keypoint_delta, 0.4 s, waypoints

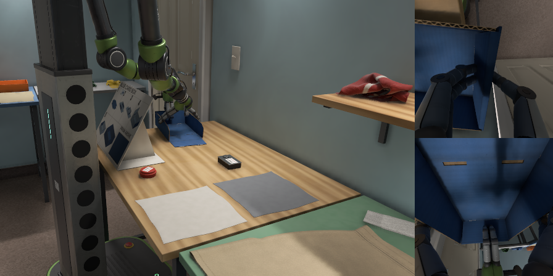R -131 479 1699, -21 88 42, -91 -2 -42, 126, tips 0 -101 128, 12 102 128, -12 96 133. L -199 497 1837, 1 100 -3, -35 3 94, 18, tips 0 16 144, 12 -19 146, -12 -19 146. Base. Camera 537, 1 32 95, 100 -3 0

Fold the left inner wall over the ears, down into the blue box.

R500505499503497502503502502t500502502i500494504m500498501 L499503505506499482495499511t500482492i500518493m500518494 B500500500
